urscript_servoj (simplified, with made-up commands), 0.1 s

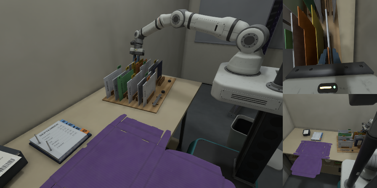R joints 12 74 42 24 74 -118, 777 -67 130, -5 42 -91, 99 12 0, 17. Torso joints 596. Base. Camera 125 904 535, 45 -73 -51, -86 -51 -3
servoj([0.2173, 1.2910, 0.7308, 0.4257, 1.2929, -2.0600])
rq_move(215)
set_torso([0.596])
set_base([0.000, 0.000, 0.0000])

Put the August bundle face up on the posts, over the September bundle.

servoj([0.2185, 1.2916, 0.7304, 0.4255, 1.2937, -2.0608])
rq_move(254)
